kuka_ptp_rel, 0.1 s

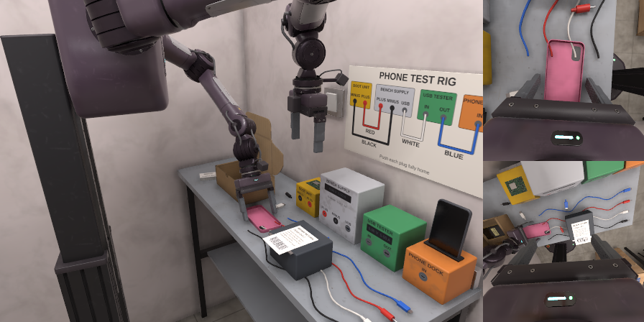R joints 102 28 -106 102 -77 8 164, 459 -92 296, 0 0 -100, 0 -100 0, 110. L joints 61 37 -114 90 -26 -8 -130, 388 72 18, 5 -42 -91, -99 -12 0, 90. Torso joints 939. Base. Camera 84 -809 546, 26 90 -35, 96 -29 -5

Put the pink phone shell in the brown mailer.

R: PTP_REL {A1 0.00, A2 -0.01, A3 -0.01, A4 -0.05, A5 0.00, A6 0.02, A7 -0.04}
L: PTP_REL {A1 -0.01, A2 -0.08, A3 0.03, A4 -0.09, A5 -0.07, A6 0.15, A7 0.01}
L: GRIP(61.3)
